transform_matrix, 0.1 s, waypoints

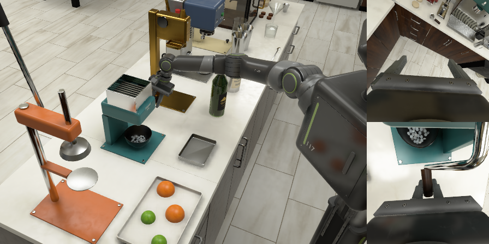R 423 -731 1018, 31 1 -95, 69 -69 22, 22. L 457 625 1476, 47 48 -74, 86 -45 25, 110. Camera 770 474 1972, -29 -71 -65, -94 35 3
right matrix: 0.655 0.690 0.308 0.423 0.724 -0.690 0.005 -0.731 0.216 0.220 -0.951 1.018; gripper: 0.022
left matrix: 0.211 0.858 0.468 0.457 0.758 -0.446 0.476 0.625 0.617 0.254 -0.744 1.476; gripper: 0.110

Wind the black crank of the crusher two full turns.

right matrix: 0.646 0.682 0.344 0.440 0.734 -0.678 -0.034 -0.748 0.210 0.275 -0.938 1.019; gripper: 0.000
left matrix: 0.212 0.857 0.470 0.459 0.758 -0.447 0.475 0.624 0.617 0.256 -0.744 1.476
